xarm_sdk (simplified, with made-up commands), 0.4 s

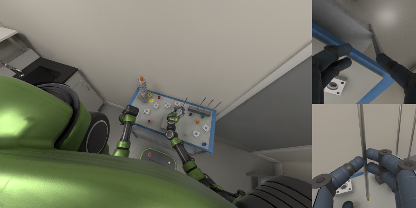R 523 -38 162, 93 -36 -1, -36 -93 0, 1, tips 0 -8 145, 12 11 147, -12 10 147. L 283 340 58, 0 0 -100, -50 87 0, 35, tips 0 27 145, 12 -25 147, -12 -25 147. Base. Camera 93 23 910, 46 17 -87, 34 -94 0
right.set_servo_cartesian([522.7, -38.1, 161.6, 177.9, -89.5, -19.2])
right.set_gripper_position(8)
right.move_thumb(0.0, -8.0, 144.9)
right.move_index(11.5, 10.5, 146.6)
right.move_middle(-11.5, 10.2, 146.5)
left.set_servo_cartesian([283.0, 339.5, 58.4, -179.9, -0.1, -150.2])
left.set_gripper_position(235)
left.move_thumb(0.0, 26.5, 145.2)
left.move_index(11.5, -25.4, 146.5)
left.move_middle(-11.5, -25.4, 146.5)
base.move(0.0, 0.0, 0.0)

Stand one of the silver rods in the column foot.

right.set_servo_cartesian([446.3, 25.1, 144.0, 139.8, -89.8, 29.0])
right.set_gripper_position(0)
right.move_thumb(0.0, -0.4, 141.2)
right.move_index(11.5, 3.3, 143.7)
right.move_middle(-11.5, 3.5, 143.7)
left.set_servo_cartesian([283.2, 339.6, 58.3, -179.9, -0.1, -150.2])
left.set_gripper_position(239)
left.move_thumb(0.0, 26.6, 144.8)
left.move_index(11.5, -25.4, 147.2)
left.move_middle(-11.5, -25.4, 147.2)
